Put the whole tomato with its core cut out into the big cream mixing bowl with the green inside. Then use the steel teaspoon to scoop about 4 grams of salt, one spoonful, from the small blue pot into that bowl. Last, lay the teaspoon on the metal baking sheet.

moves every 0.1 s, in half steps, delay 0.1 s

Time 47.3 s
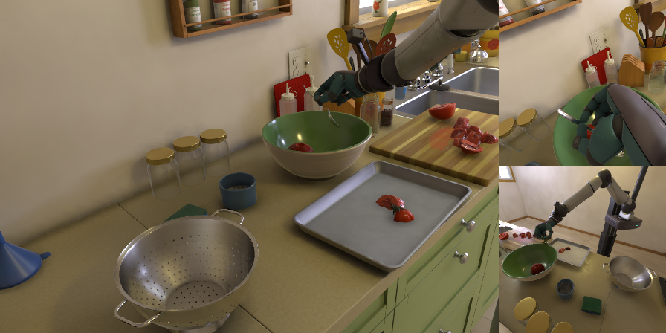C528 R536585489423562513514497599000t518536606i519553608m506544567r490542559l478541554e580512380

R503534436494482456500
R503540438494482456500t499503498l501500500
R503546438496484457500
R505550438496484455500
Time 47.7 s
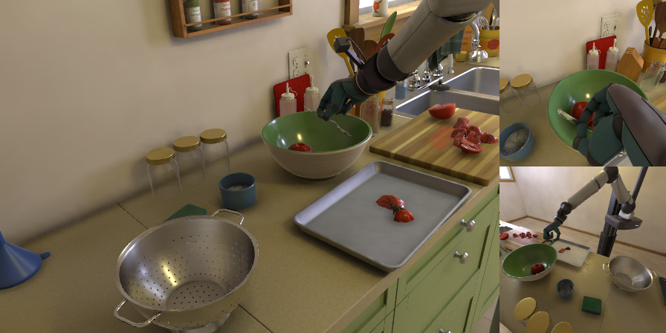C528 R537592478441581502503500600000t518536606i519552608m506544567r490542560l478541554e572505375

R505554440498482455500
R505560440498482455500
R505564440500482455500
R505570438502482456500
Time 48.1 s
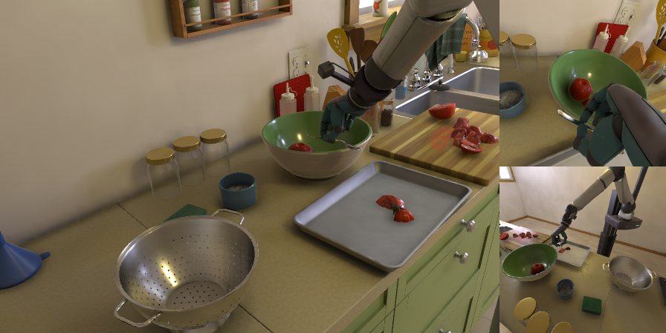C528 R538603467466594496493502600000t517536606i519552608m506544567r490542560l479541554e564502371

R507576438502482456500
R509586437504482456500
R510596435506484456500
R511600437504488464500
